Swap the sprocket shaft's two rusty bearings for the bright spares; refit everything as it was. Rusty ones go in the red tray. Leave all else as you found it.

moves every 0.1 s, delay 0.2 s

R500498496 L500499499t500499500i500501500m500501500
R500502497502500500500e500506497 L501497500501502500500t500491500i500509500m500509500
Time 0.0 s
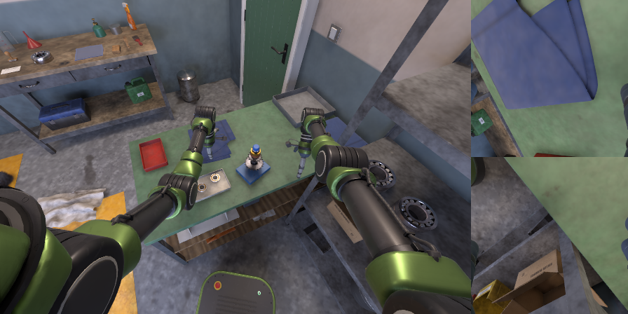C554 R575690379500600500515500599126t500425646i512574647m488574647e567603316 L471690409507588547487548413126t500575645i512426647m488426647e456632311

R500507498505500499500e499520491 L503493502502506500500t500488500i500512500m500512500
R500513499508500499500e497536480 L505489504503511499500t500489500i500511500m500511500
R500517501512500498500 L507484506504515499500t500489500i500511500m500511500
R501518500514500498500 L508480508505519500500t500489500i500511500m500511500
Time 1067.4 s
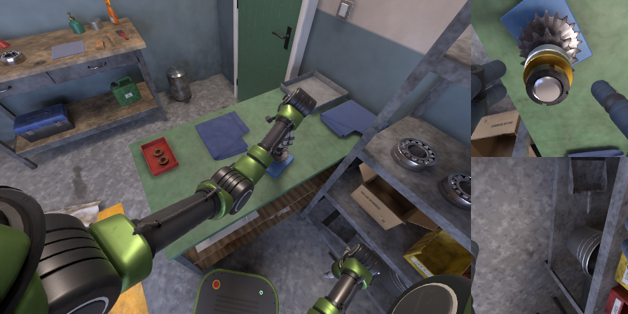C554 R607729278532591528569458558126t500425646i512574647m488574647e537653218 L550652388505600500484500599078t500548646i512453647m488452647e495618307

L502500485500500502500
L506502473500500505500
L516502471500499505500
L524501475500498503500
L524499474499497501500
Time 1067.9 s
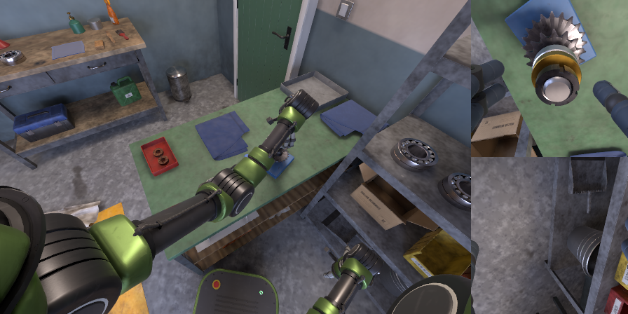C554 R607729278532591528569458558126t500425646i512574647m488574647e537653217 L551653383502600500484500599079t500549646i512452647m488452647e497620304

L517499469499496500500
L501500465499495500500t500490501
L484500467500495501500t500487501
L469500480500494501500t500488501
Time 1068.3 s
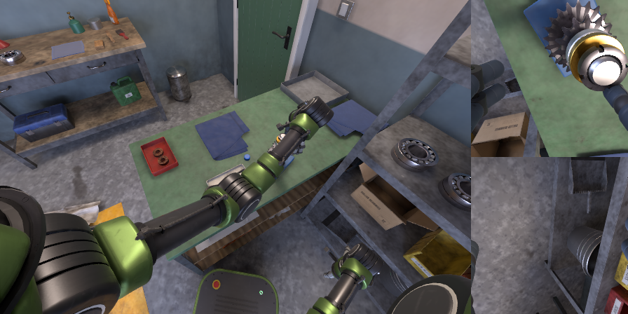C554 R607729277532591528569458559126t500425646i512574647m488574647e536653217 L558653373501600500481500598086t500555645i512452647m488452647e500621299

L464500497500494500500t500494500
L472500515499494499500t500501500
L483501527499495500500t500504500
L500500531500495500500t500505500
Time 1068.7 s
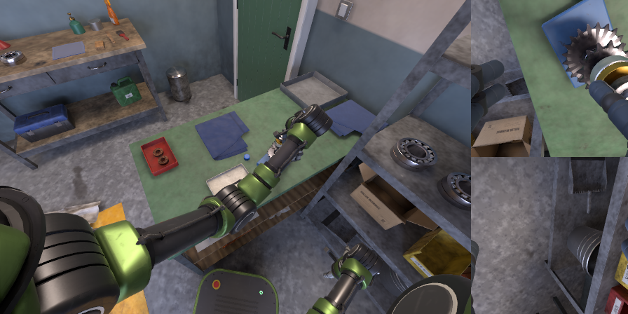C554 R607728278532591528569457558126t500425646i512574647m488574647e538653218 L550653371501600500475500597074t500544646i512452647m488452647e496627298

L515499530500496500500t500507500
L529499519500496500500t500507500
L538498505500497500500
L535499486501497500500t500498500
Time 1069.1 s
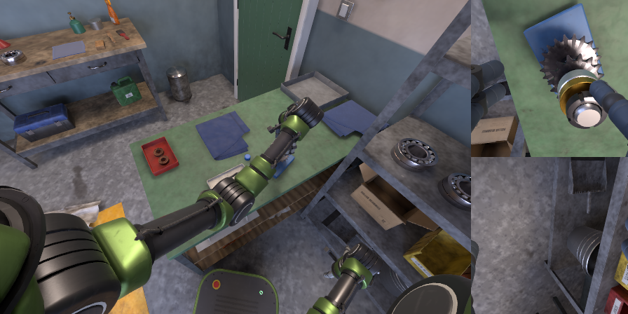C554 R608729278532591528569458558126t500425646i512574647m488574647e538653218 L550653380500600500469500595082t500551646i512452647m488452647e499619304

L525498472501497499500t500495500
L507499465501497499500t500491500
L489499465500496500500t500487501
L472499476500494501500t500487501
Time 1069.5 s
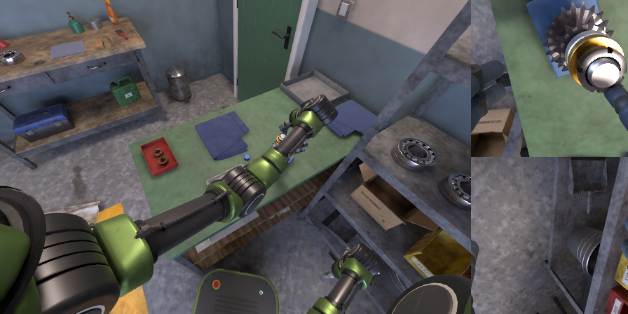C554 R607729277532591528569458559126t500425646i512574647m488574647e536653217 L560653376500600500467500594090t500560644i512452647m488452647e503616301

L464500491500493500500t500494500
L469500510499494500500t500499500
L480501524499495500500t500503500
L496500531499495500500t500504500
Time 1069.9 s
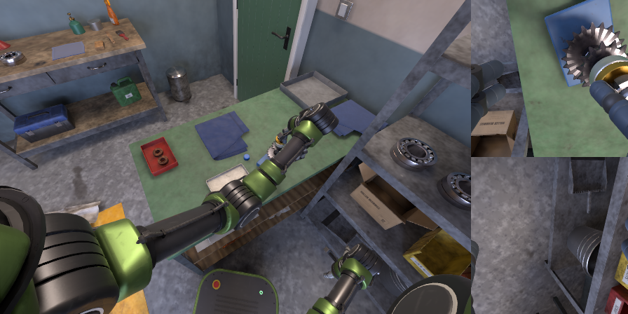C554 R607728278532591528569457558126t500425646i512574647m488574647e538653218 L552653372501600501461500592075t500545645i512452647m488452647e499624299

L511499531500496500500t500506500
L525499522501496500500t500505500
L535499509501497500500t500501500
L535499491501497500500
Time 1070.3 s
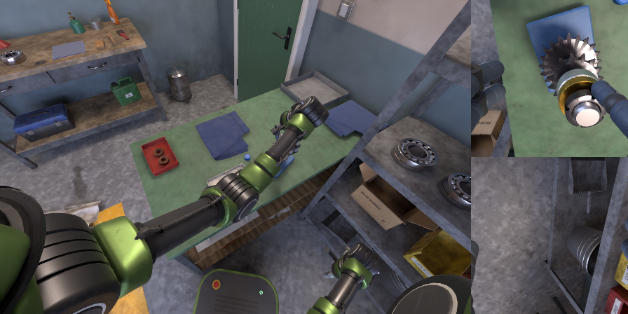C554 R608729278532591528569458558126t500425646i512574647m488574647e538653218 L552653381500600500455500589083t500552645i512452647m488452647e501615305

L529498476500497499500t500494501
L513498467500497499500t500491501
L496499463500496500500t500486502
L477500470500494501500t500485501
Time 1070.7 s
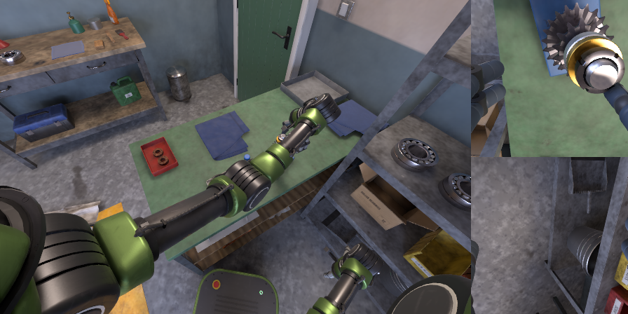C554 R607729277532591528569458559126t500425646i512574647m488574647e537653217 L561653378500600500453500588091t500560644i512452647m488452647e506610303

L464500484500493500500t500492500
L466499505500494499500t500498500
L475501520499495500500t500503500
L492501530499495501500t500505500
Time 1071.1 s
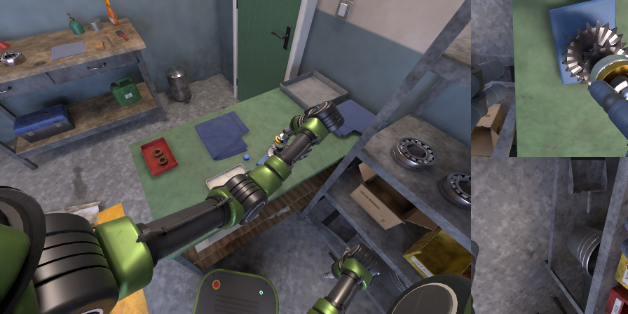C554 R607728278532590528569457558126t500425646i512574647m488574647e537653218 L554653372501600501448500585074t500544646i512452647m488452647e502620301

L507500532500495500500
L522499525500496500500t500506500
L533499514500497499500
L535498496500497500500t500498500
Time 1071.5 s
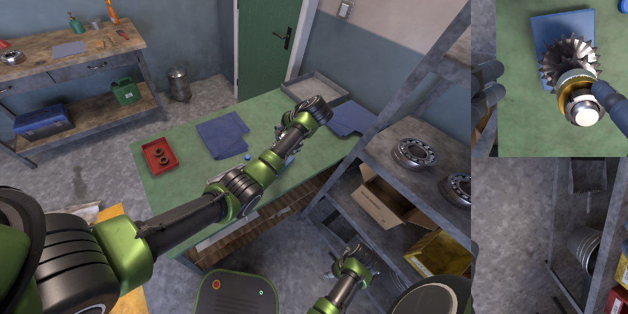C554 R608729278532591528569458558126t500425646i512574647m488574647e538653218 L554654381500600500442500582083t500553645i512452647m488452647e504611307

L531498481501497500500t500495500
L517498469501497500500t500492500
L501498463500496500500t500487501
L482499466500494500500t500484501
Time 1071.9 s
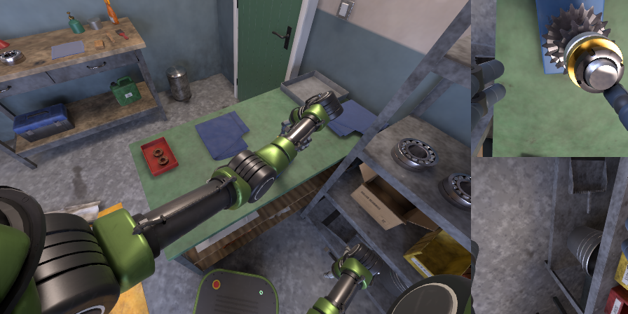C554 R607729277532591528569458559126t500425646i512574647m488574647e536653216 L563653379500600501440500580090t500560644i512452647m488452647e509602306

L466500477499493500500t500490501
L465499498500493499500t500497500
L472501516499495500500t500503500
L487502529499495501500t500505500
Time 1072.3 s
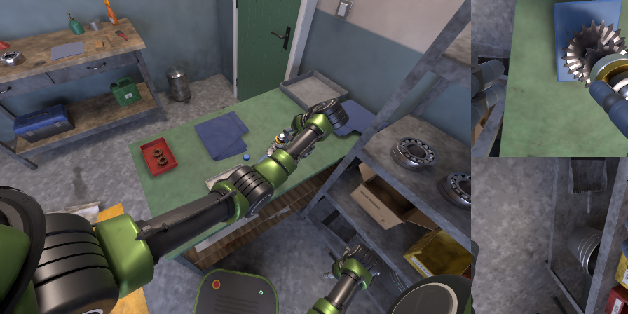C554 R607728278532591528569458558126t500425646i512574647m488574647e536653218 L558653373500600501437500577074t500544646i512452647m488452647e504615303

L500501532500496501500t500506500
L506499525501497500500t500506500
hold
L503498504
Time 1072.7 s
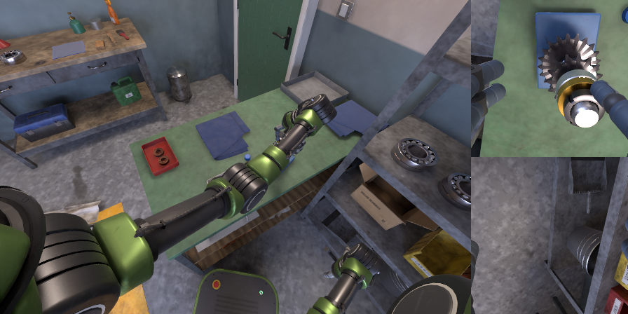C554 R608729278532591528569458558126t500425646i512574647m488574647e538653218 L553654381500600500432500573081t500551645i512452647m488452647e505607308

Lt500498500
Lt500497500
Lt500496500
L505499501
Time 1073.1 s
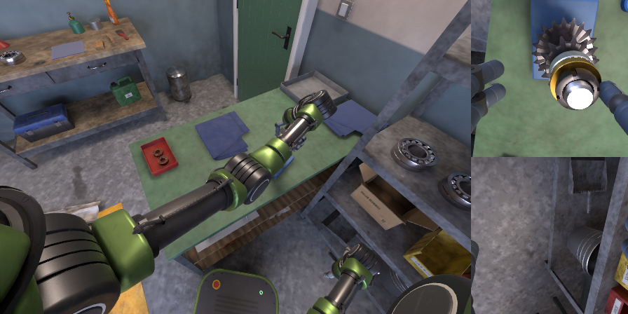C554 R607729278532591528569458558126t500425646i512574647m488574647e537653217 L554654383500600500432500573083t500552645i512452647m488452647e505606309

L516499504t500495501
L526498503
L530498492t500494501
L527498480t500492500
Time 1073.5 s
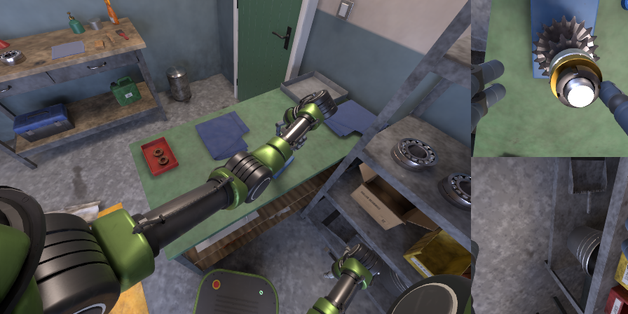C554 R608729278532591528569458558126t500425646i512574647m488574647e537653217 L558654384500600500432500573084t500554645i512452647m488452647e509598310

L516499470t500490500
L501499464t500489500
L483499468t500493500
L470499478t500499500
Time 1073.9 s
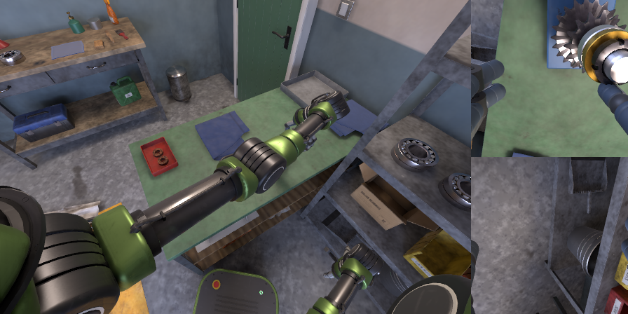C554 R607729277532591528569458558126t500425646i512574647m488574647e536653217 L564654377500600500432500574076t500546646i512452647m488452647e511598306

L467500495t500504500
L469501511t500505500
L480500525t500506500
L492500534t500509500
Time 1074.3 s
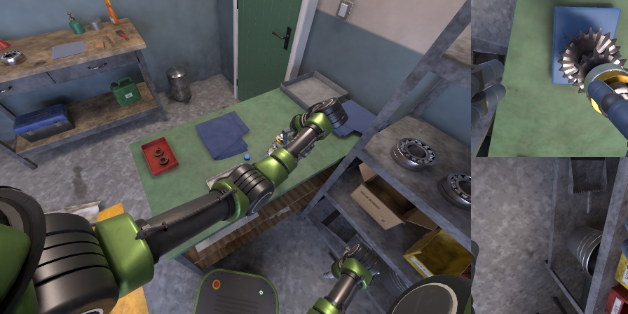C554 R607729278532591528569458558126t500425646i512574647m488574647e537653218 L557654374500600501432500573073t500542646i512452647m488452647e505613304

L494500538t500511500
L492499537t500508500
L489500525
Lt500498500
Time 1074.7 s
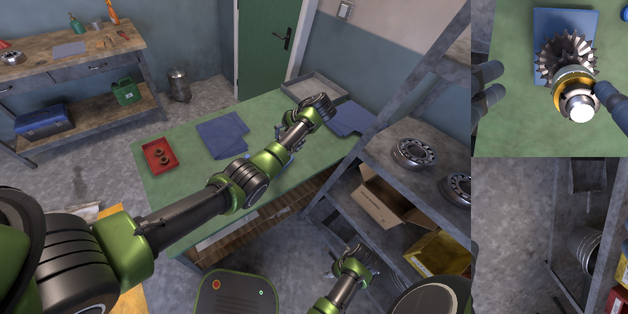C554 R608729278532591528569458558126t500425646i512574647m488574647e538653218 L553654385500600500431500573082t500552646i512452647m488452647e505605310

L494497502t500497500
Lt500497500
Lt500498500
hold
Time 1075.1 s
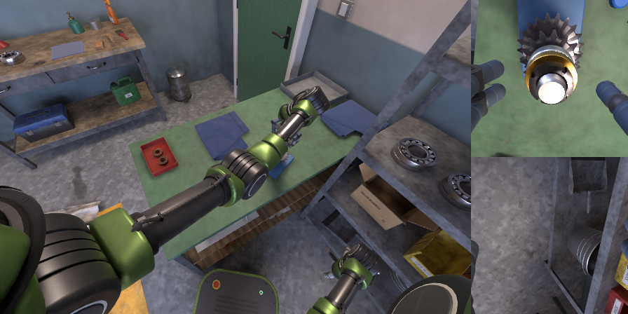C554 R607729278532591528569458558126t500425646i512574647m488574647e537653217 L550654388500600500432500573081t500551646i512452647m488452647e503604311

hold
hold
L499499499
hold
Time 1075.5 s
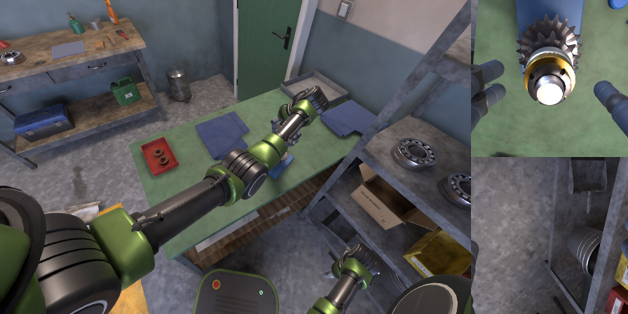C554 R607729278532591528569458558126t500425646i512574647m488574647e537653217 L550654388500600500432500573080t500549646i512452647m488452647e503604311

hold
hold
L499500499t500493500i500506500m500506500
Lt500488500i500511500m500512500
Lt500488500i500511500m500512500
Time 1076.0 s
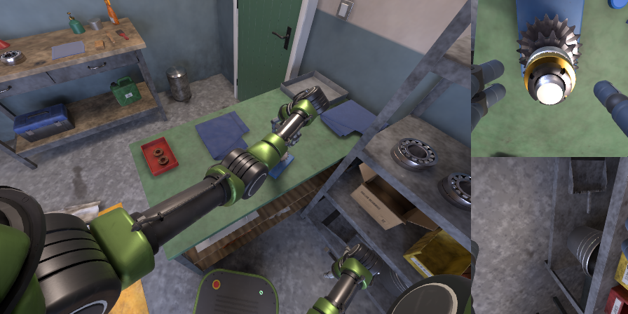C554 R607729278532591528569458558126t500425646i512574647m488574647e537653218 L550654388500600500432500573077t500548646i512453647m488453647e504604311

Lt500488500i500512500m500512500
Lt500488500i500512500m500512500
Lt500488500i500512500m500512500
L499499499t500494500i500505500m500504500
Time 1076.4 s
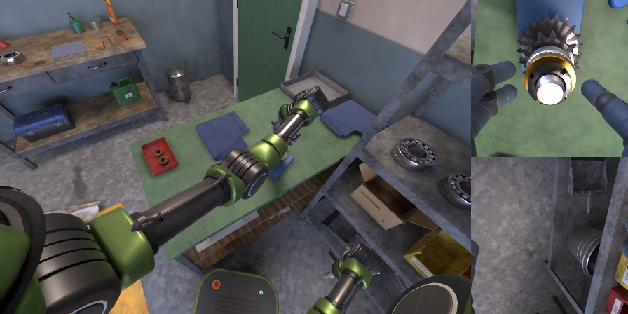C554 R607729278532591528569458558126t500425646i512574647m488574647e537653218 L550654388500600500432500573051t500534646i512466647m488466647e504604311

Lt500490497i500508498m500508498
Lt500481493i500514496m500514496
Lt500472487i500521492m500521492
L499498498500502500500t500473488
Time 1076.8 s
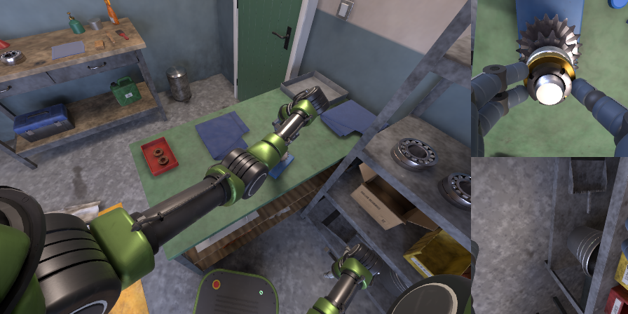C554 R607729278532591528569458558126t500425646i512574647m488574647e537653217 L550654388500600500432500573033t500525645i512475646m488475646e504604311

L500498498500506500500t500472488i500522492m500523492
L500498498500511500500
L500498498501514500500
L500498498501515500500
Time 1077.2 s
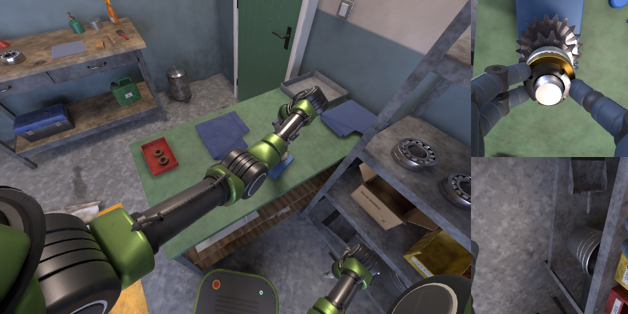C554 R607729278532591528569458558126t500425646i512574647m488574647e537653217 L550654388500600500434500575032t500524644i512475646m488475646e503605311

L500498498501516500500
L499498498501516500500
L499498497501516501500
L499498497501516501500
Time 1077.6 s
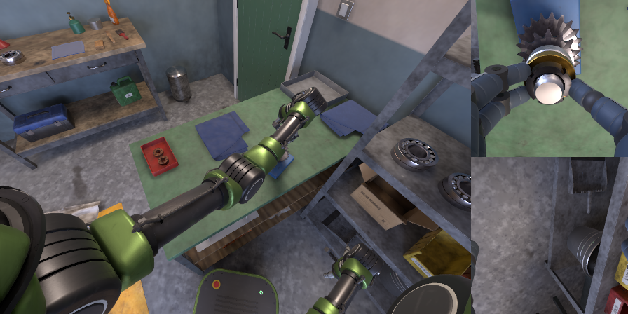C554 R607729277532591528569458558126t500425646i512574647m488574647e537653217 L551654388501600500447501585031t500524644i512475646m488476646e501609309

L499498497501516501500
L499498497501516500500
L499498497501516500500
L499498497501515500500
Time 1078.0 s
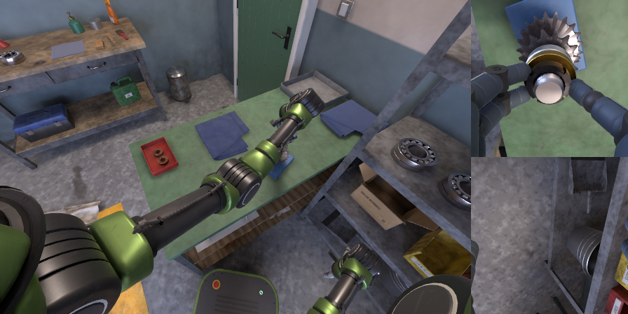C554 R607729277532591528569458558126t500425646i512574647m488574647e537653217 L551654388500600500463500593031t500525644i512475646m488477646e499613308

L499498497501515501500
L498498497501516501500
L498498497500516501500
L498498498501516500500
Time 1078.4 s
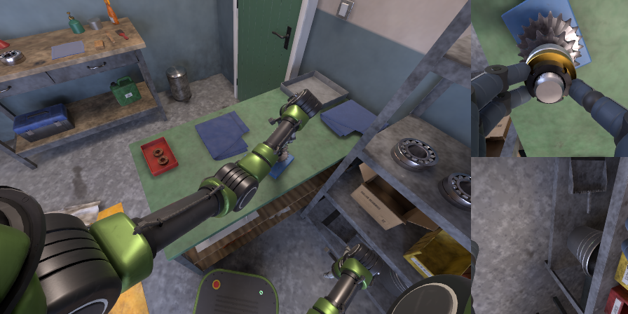C554 R607729277532591528569458558126t500425646i512574647m488574647e537653217 L551654388501600500479500598031t500525644i512476646m488477646e498616307

L498498498501516500500
L498498498501516500500
L498498498501516500500
L498498498501516500500
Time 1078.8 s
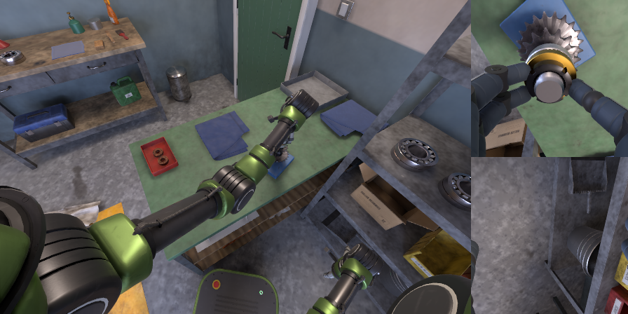C554 R607729277532591528569458558126t500425646i512574647m488574647e537653217 L551654388500600499496501600031t500525644i512476646m488477646e496618307

L498498498501516500500
L499498498501516500500
L498498498501516500500
L498498498501514500500
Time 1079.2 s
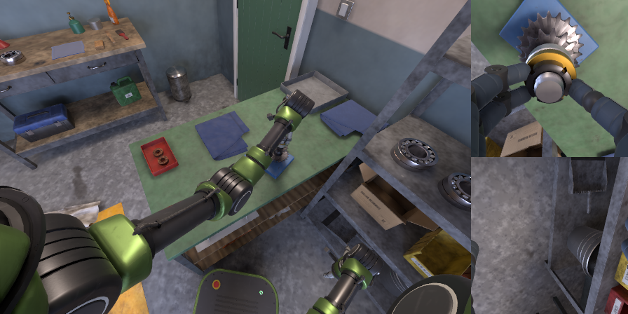C554 R607729277532591528569458558126t500425646i512574647m488574647e537653217 L551654388500600499513501599031t500524644i512475646m488477646e494620306

L498498498501512500500
L498498498501509500500
L498498498501507500500
L499498498501506500500
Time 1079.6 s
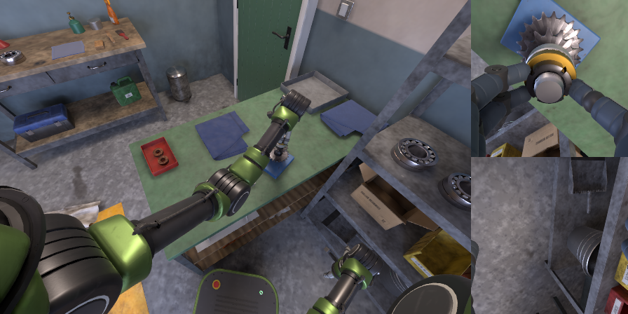C554 R607729278532591528569458558126t500425646i512574647m488574647e537653217 L551654388500600499528501596031t500525644i512475646m488477646e493621306

L499498498501506500500
L498498498501506500500
hold
hold
